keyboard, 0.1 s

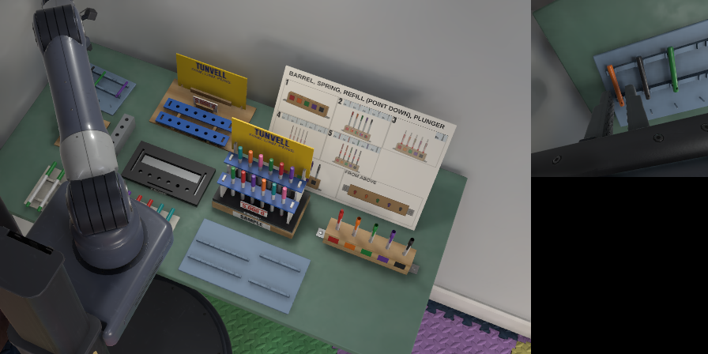R -448 1645 1306, 0 100 0, 89 0 -46, 17. Base. Camera 1689, 3 86 51, 100 -4 0

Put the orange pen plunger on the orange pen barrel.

> d1 f7 w1
